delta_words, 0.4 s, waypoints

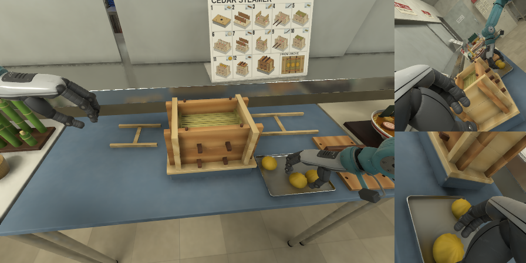R 320 462 270, 0 100 0, -65 0 76, 54, tips 15 12 124, 24 82 125, 6 81 125. L -250 242 285, 39 91 11, -88 40 -26, 23, tips 15 -28 125, 24 -66 125, 6 -66 125. Base. Head -5 45. Camera 499, 0 70 71, 100 0 0

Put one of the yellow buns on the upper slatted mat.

R left 1 down 10 away 1 tipaway 0 close 2t500503500i500498500m500498500 L right 0 open 1t500500500i500500500m500500500 E500500
